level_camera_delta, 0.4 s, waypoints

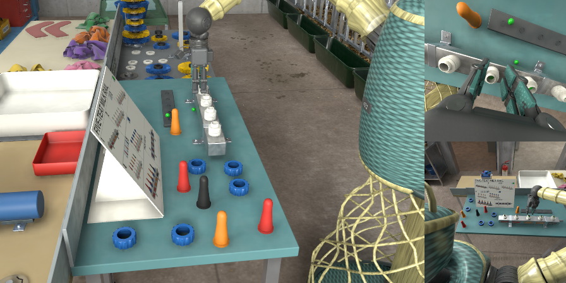R -39 581 1409, 0 100 0, -13 0 99, 34. Base. Camera 717, 1 50 87, 100 -2 0

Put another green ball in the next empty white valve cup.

R385564493500500500500 B500500500
